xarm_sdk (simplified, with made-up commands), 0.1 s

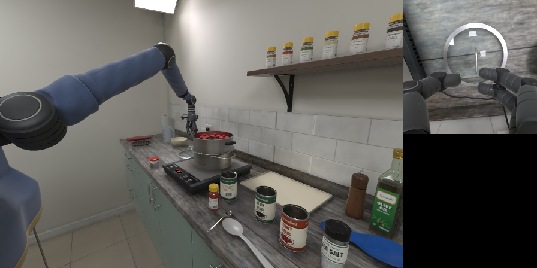R 688 -941 162, -1 0 -100, 100 -2 -1, 29, tips 0 -26 158, 15 25 160, -15 25 160. Base. Camera -575 -478 468, 90 -38 -22, -40 -92 -3
arm.set_servo_cartesian([688.0, -941.1, 161.9, -179.6, 0.0, 89.0])
arm.set_gripper_position(160)
arm.move_thumb(0.0, -26.5, 158.4)
arm.move_index(15.2, 24.5, 159.9)
arm.move_middle(-15.2, 24.9, 159.8)
base.move(0.0, 0.0, 0.0)

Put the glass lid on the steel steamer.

arm.set_servo_cartesian([701.4, -941.8, 151.4, -180.0, 0.1, 91.0])
arm.set_gripper_position(161)
arm.move_thumb(0.0, -26.6, 158.1)
arm.move_index(15.2, 24.4, 160.0)
arm.move_middle(-15.2, 25.6, 159.7)
